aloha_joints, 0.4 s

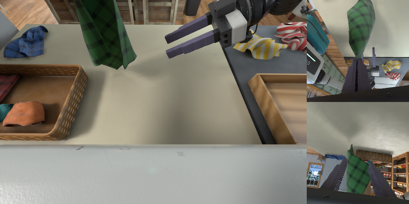R joints 96 56 -94 104 -35 49 -62, 457 -50 920, 0 88 -47, -100 0 0, 56. L joints 127 30 -100 55 152 -106 132, 462 126 1117, -22 -58 -78, 97 -7 -22, 2. Torso joints 193. Base. Head 0 60. Camera 137 0 1145, 50 0 -87, 0 -100 0
[2.222, 0.532, -1.739, 0.966, 2.649, -1.852, 2.306, 0.01, 1.684, 0.973, -1.637, 1.808, -0.612, 0.862, -1.080, 0.44, 0.193, 0.000, 0.000, 0.000, 0.000, 1.046]

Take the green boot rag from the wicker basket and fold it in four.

[2.225, 0.551, -1.740, 0.995, 2.648, -1.819, 2.336, 0.00, 1.734, 1.010, -1.680, 1.897, -0.683, 0.768, -0.950, 0.44, 0.193, 0.000, 0.000, 0.000, -0.001, 1.045]
